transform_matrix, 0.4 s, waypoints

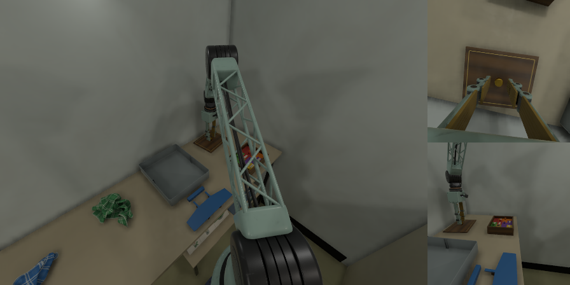R 809 -578 839, 0 0 -100, -12 99 0, 50. Base. Camera 41 150 1662, 54 -54 -65, -70 -71 0
matrix: -0.993 -0.118 -0.004 0.809 -0.118 0.993 0.003 -0.578 0.004 0.003 -1.000 0.839; gripper: 0.050
base: 0.000 0.000 0.000

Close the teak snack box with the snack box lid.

matrix: -0.993 -0.118 0.001 0.809 -0.118 0.993 0.000 -0.578 -0.001 -0.001 -1.000 0.825
